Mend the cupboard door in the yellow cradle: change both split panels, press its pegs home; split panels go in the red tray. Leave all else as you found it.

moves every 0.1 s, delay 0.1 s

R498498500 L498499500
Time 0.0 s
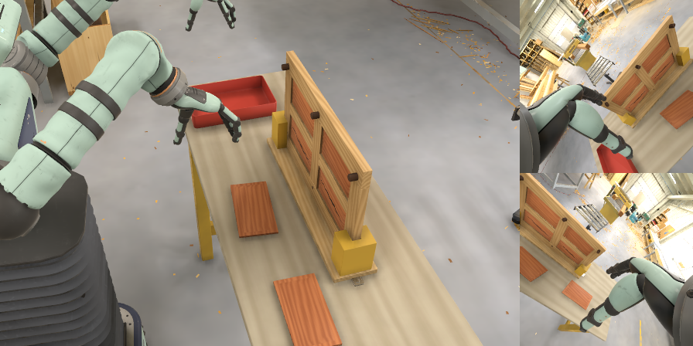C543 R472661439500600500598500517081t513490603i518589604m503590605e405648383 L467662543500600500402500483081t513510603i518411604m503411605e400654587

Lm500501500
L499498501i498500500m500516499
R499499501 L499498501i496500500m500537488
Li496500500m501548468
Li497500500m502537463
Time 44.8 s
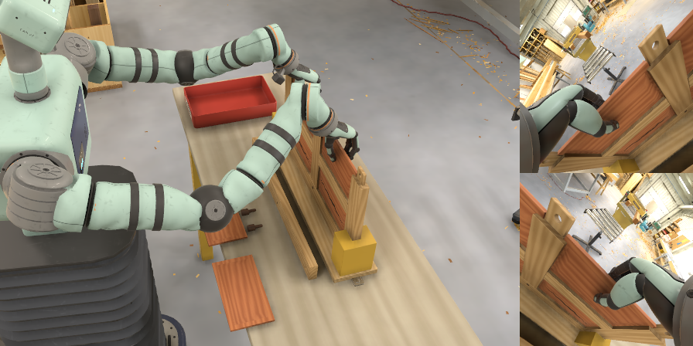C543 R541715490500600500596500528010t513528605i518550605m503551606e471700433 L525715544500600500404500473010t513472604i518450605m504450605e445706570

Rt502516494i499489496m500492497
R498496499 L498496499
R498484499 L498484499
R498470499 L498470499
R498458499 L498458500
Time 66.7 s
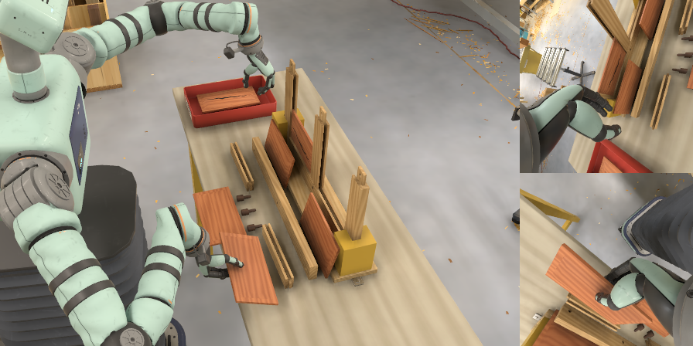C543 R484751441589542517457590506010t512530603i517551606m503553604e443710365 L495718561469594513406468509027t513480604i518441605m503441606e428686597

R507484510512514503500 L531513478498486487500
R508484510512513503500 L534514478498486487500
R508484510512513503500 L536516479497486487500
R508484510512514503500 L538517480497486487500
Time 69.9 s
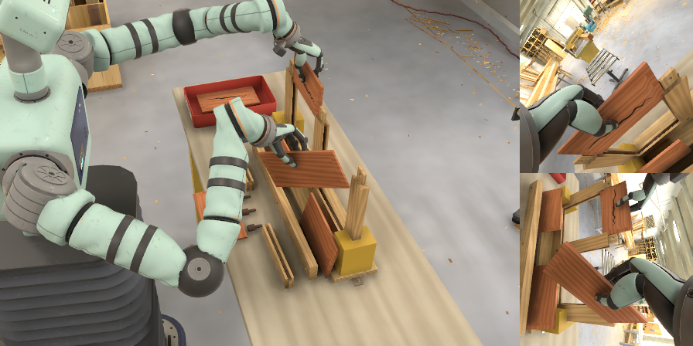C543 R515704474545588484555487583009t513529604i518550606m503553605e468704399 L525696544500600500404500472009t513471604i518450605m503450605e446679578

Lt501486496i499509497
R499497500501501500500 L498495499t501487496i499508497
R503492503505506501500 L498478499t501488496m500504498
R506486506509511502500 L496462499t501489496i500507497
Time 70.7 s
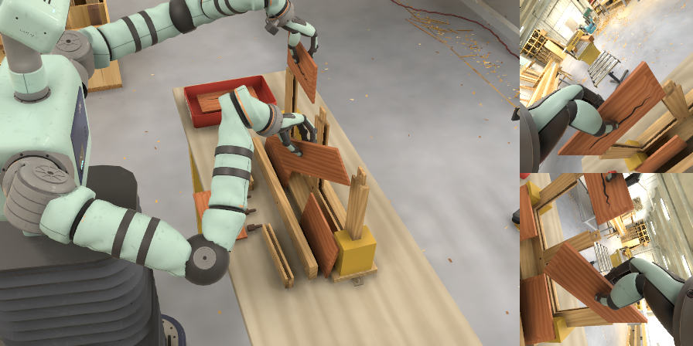C543 R519698477539592491570477568009t513529604i518550606m503553605e470702405 L519682543499600501404500474010t513472605i518450605m503450605e445671579

R508484509512513502500 L481521527505514510500m500505498
R509485509512513503500 L483522529505514511500t501484495i499510497m500506498
R508484508512514503500 L484522528505515510500t502483494i499511496
R507484507511513502500 L484522527505515510500m500507497
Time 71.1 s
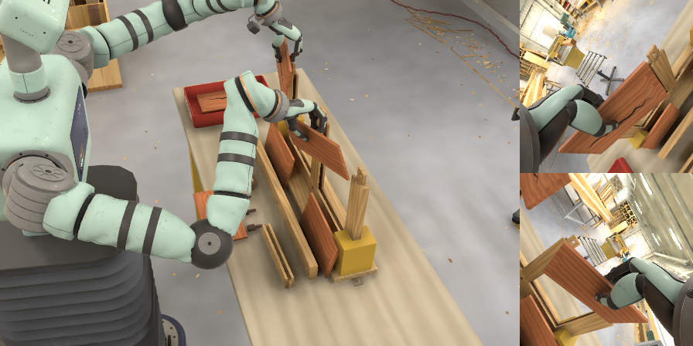C543 R523692482533594500583471547009t513529604i518550606m503553605e472700412 L510690554487599509401488492009t513471604i518450605m504449605e438675588

R505487505509511502500 L483521527506514510500t502484494m500506497e488515511
R503490504507508501500t503514495m501496498 L483521527506514510500t502485495i499510496e491515508
R501494501504504500500 L483522527506514510500t501486495
R499497499501501500500 L484522527506514510500i499509497m500505498
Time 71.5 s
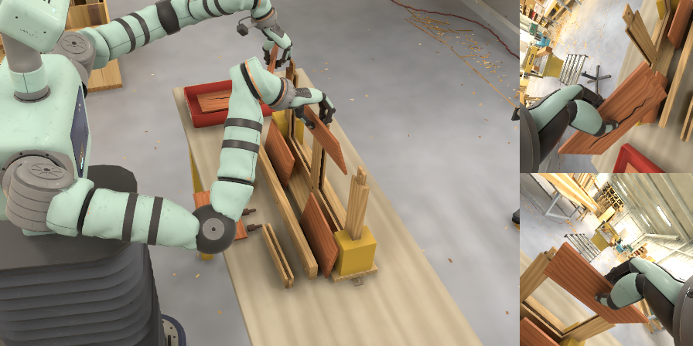C543 R526687485530595508591469528009t513529604i518550606m503553604e473697418 L503700567476595521405473513009t513471604i518450605m503450605e432681594

L484521526506514510500
L484521526506514510500
L483521527505514510500
L483521527505514510500
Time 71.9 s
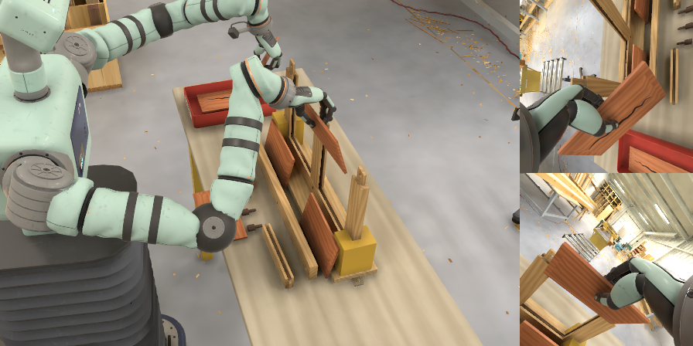C543 R526687485530595509591469527009t513529604i518550606m504552604e473697418 L495712581468587537416456531009t513471604i518450606m503450605e425687599

L483521527506514510500
R499498499 L483521526506515509500t501487496
L483522526506515509500e491515503
L483521526506514510500
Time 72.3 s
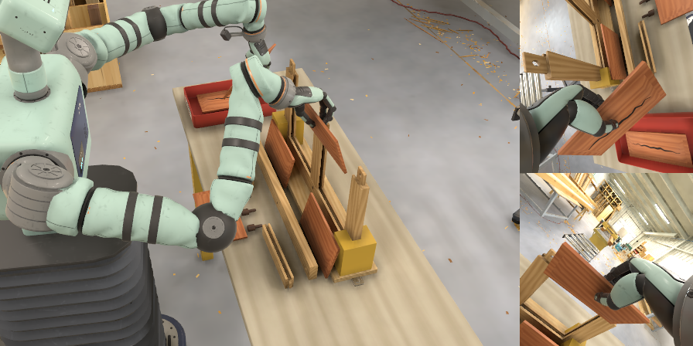C543 R526687485530595509591469527009t513529604i518550606m504552604e473697419 L488721593466580549430443543009t513471604i518450606m503450605e421690601

L483521526506514510500
L483521526506514509500
L482522527506514510500
L482522527506514510500t501488496i499508497m500504498
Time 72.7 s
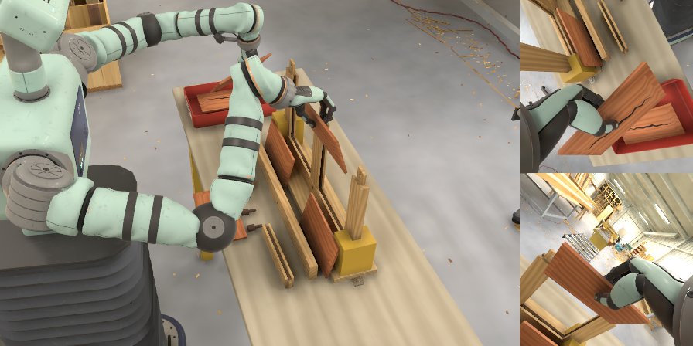C543 R526687485530595509591469527009t513529604i518550606m504552604e473697419 L481731605467570563449431551009t513472604i518450605m503450605e416695603

L483521526506514509500
L483522526506514509500
L483525525505514509500e490518499
L485529522505512508500t501487495i500509496m501505498
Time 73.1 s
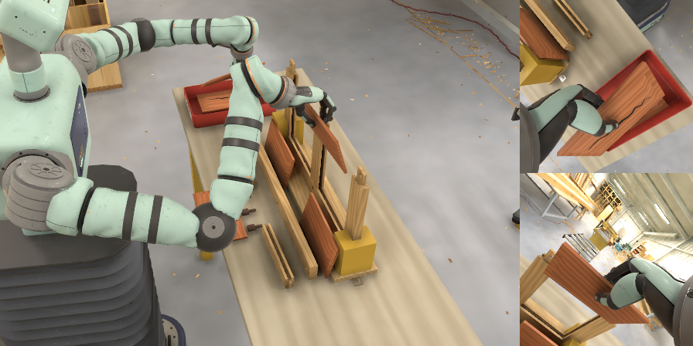C543 R526687485530595509591469527009t513529604i518550606m504552604e473697418 L474741618472560575472420553009t513472604i517450605m503450605e410700604

L490534513503507505500t501486495
L496536503501503502500i500510497
L499529498501501500500t501484494i500511496m500506498
L499519497t501483494
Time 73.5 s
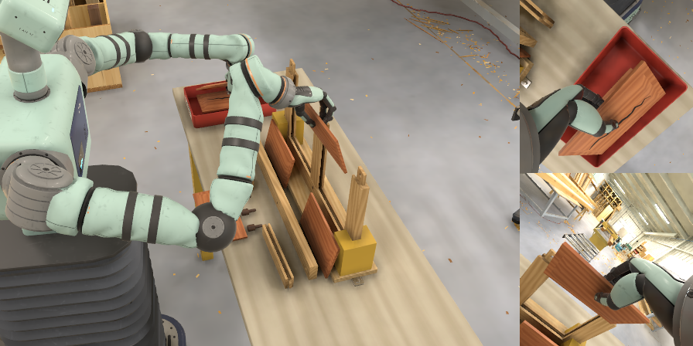C543 R526687485530595509591469527009t513529604i518550606m504552604e473697418 L470758625477555580486416553009t513471604i517450605m504449605e408710602

L499508498
L499500498i499511496
hold
hold
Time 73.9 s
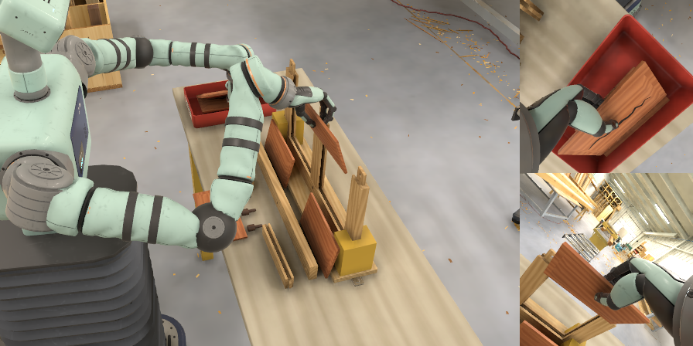C543 R526687485530595509591469527009t513529604i518550606m504552604e473697418 L470762625477554581485416552009t512471604i518450605m503450606e407711601

Lt502485494
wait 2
R498498497
hold
Lt501483494
R499498499
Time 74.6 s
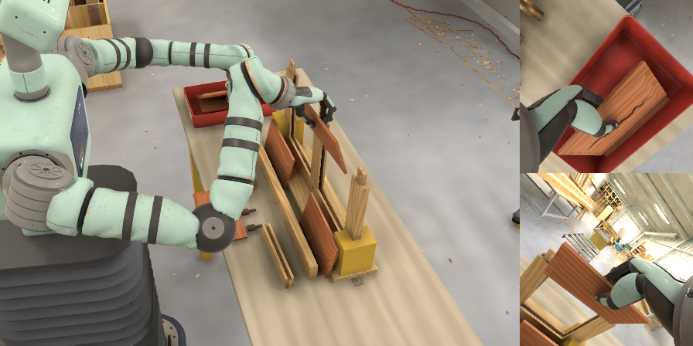C543 R526687485530595509591469527009t513529604i518550606m504552604e473697418 L470762625477554581485416552009t513471604i517450605m503450606e407711601

hold
R501499500500502500500 L500497498t501492497i500506498m500503498
R505500503500504501500 Lt501500500i500501500m500501500
R508500505500505501500 L499497498t500501500i500499500m500499500
R509500505500505500500 Lt500501500i500498500m500498500
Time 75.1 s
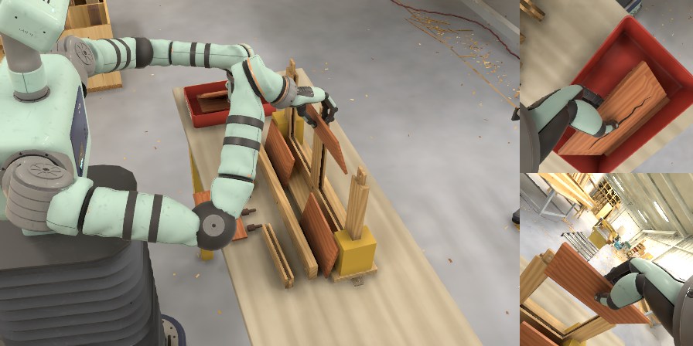C543 R528687486529595507592470523009t513529604i518550606m504552604e473696421 L470762625477554581485416552011t513473604i518449606m503449606e408711601

R506501503500504500500 Lt500501500i500498500m500497500
Lt500502500i500497500m500497500
L500495494t500507500i500493500m500493500
L502490488i500493499
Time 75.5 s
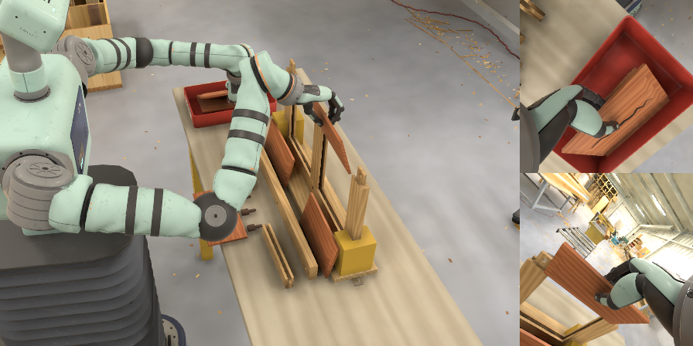C543 R531688488529595506594470519009t513529604i518550606m504552604e473695423 L470761625477554581485416552016t513474604i518446606m503445606e408711601

Rt504514495i499487495m499497499 L503485483i500494499m500496499
L504482480
L504475481i500501500
L504463484
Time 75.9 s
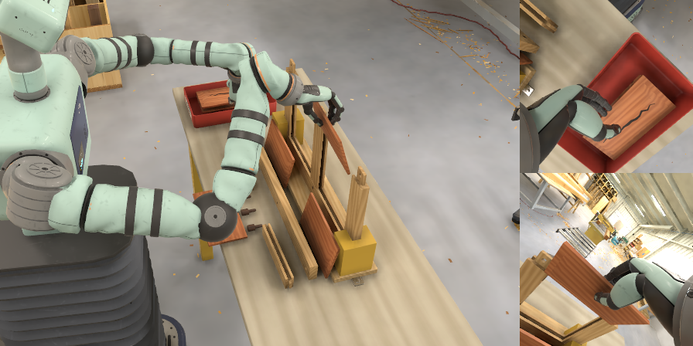C543 R530688488529595506594470519009t514529604i518550606m503552604e473695423 L472756618477554581485416552028t513480604i518439605m503440605e409710601

L501461481500502500500t500507500i500496500m500494500
L496469471500507500500i500494500
L492484461501512500500
L490500455502516500500e499507498
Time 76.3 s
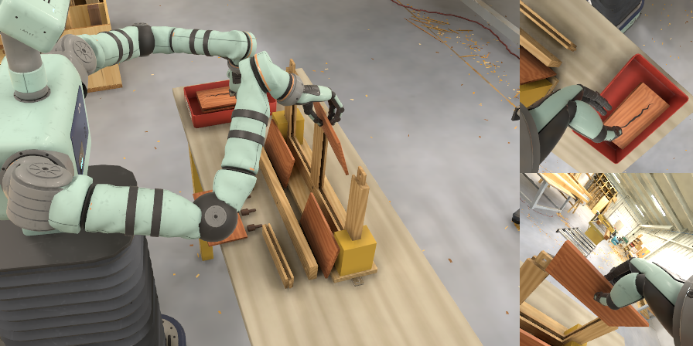C543 R531688488529595506594470519009t514529604i518550606m503552604e473695423 L473742607484554583489416553037t512485604i518436605m503435605e410701604

L489507452502518499500e499514496
R499498499 L489508451501518499500e502512495
L489507451501518500500e507510493
Rt502514495 L489504451501518500500e509510492
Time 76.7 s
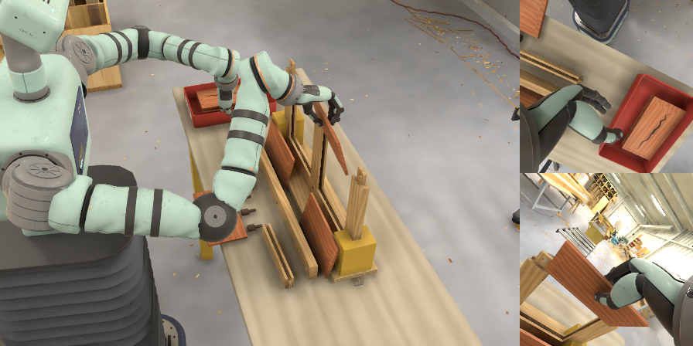C543 R531688488529595506594470519009t514529604i518550606m503552604e473695423 L469745587508551586502414551040t512487604i518434605m503434605e411706602

L489502451501518499500e512510490
L489501451501518499500e515509488
L489500451502518499500e521502487
L489500452502518500500e525498486
